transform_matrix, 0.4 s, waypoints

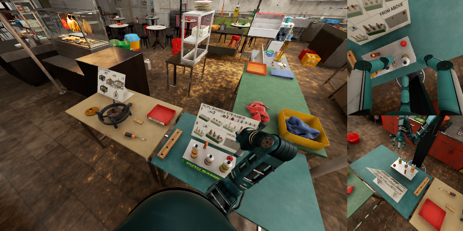R 413 -321 338, 19 -17 -97, -96 -24 -14, 60, tips 0 -38 152, 33 19 152, -33 19 152. Base. Camera 110 4 870, 69 4 -72, 6 -100 0
matrix: 0.209 -0.960 0.187 0.413 -0.956 -0.241 -0.169 -0.321 0.208 -0.143 -0.968 0.338; gripper: 0.060; thumb: 0.000 -0.038 0.152; index: 0.033 0.019 0.152; middle: -0.033 0.019 0.152
base: 0.000 0.000 0.000

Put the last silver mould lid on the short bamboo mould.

matrix: 0.193 -0.966 0.174 0.410 -0.959 -0.223 -0.174 -0.329 0.207 -0.134 -0.969 0.348; thumb: 0.000 -0.039 0.152
